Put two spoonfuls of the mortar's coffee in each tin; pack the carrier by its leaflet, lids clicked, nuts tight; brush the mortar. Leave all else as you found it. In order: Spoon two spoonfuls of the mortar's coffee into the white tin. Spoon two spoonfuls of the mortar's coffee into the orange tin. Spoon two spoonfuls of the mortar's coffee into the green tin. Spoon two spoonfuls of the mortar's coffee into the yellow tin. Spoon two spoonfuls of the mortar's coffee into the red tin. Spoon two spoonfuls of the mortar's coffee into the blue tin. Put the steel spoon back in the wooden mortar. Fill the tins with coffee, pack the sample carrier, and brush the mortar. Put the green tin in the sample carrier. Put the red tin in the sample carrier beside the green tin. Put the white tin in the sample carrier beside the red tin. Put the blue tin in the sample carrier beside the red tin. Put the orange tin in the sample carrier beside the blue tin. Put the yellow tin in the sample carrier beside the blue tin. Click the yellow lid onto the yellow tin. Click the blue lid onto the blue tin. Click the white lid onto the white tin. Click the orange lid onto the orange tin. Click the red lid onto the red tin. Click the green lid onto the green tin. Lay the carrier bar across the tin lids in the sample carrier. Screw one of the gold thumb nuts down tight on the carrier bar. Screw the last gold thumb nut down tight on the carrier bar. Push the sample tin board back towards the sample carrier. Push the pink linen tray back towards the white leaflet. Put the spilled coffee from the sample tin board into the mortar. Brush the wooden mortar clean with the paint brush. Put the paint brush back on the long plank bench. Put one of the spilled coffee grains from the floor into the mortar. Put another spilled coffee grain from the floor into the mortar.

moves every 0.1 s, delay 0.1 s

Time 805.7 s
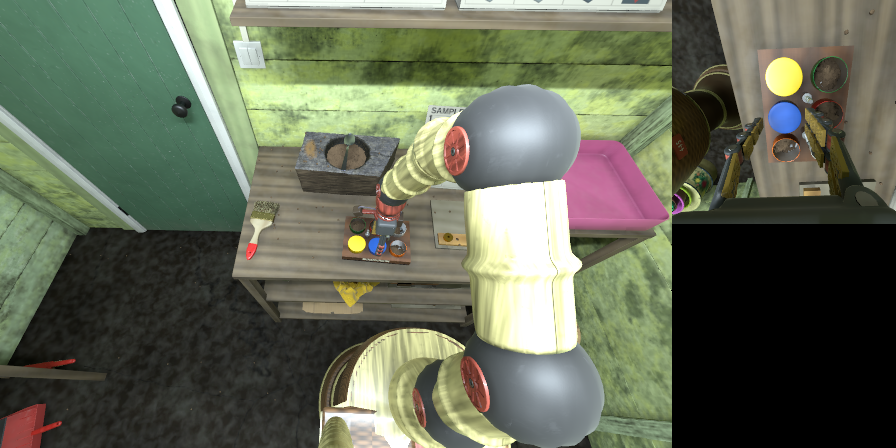C560 R541708353500600500509500600068e547550294 E502560

R548479507500490500500
R559492509500488500500
R563503509500487499500
R564506510500486499500
R564506510500486499500
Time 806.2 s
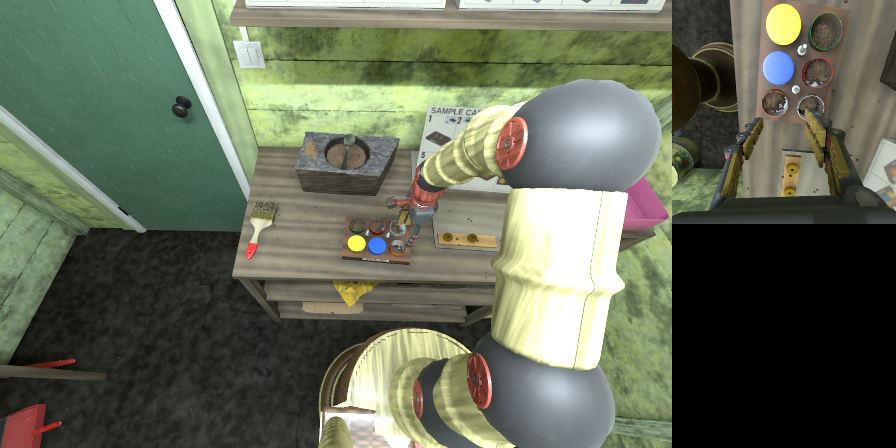C560 R568703357499600500488500599068e561550295 E502560

R564506509500486499500
R564505509500486499500
R565505509500486498500
R565506510501486498500
R564506509501486499500
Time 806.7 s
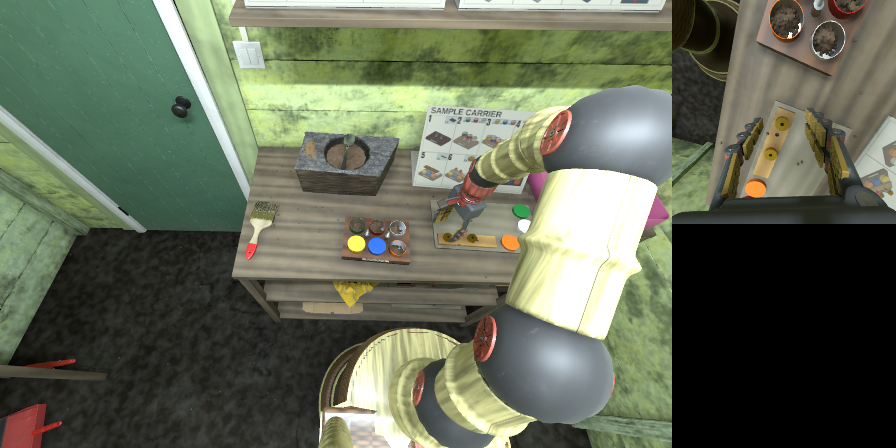C560 R603706362499600500462500592068e578557301 E502560

R563505510500486499500
R563505510500487498500
R563506510501487498500
R563505510501486498500
R563505509500486499500
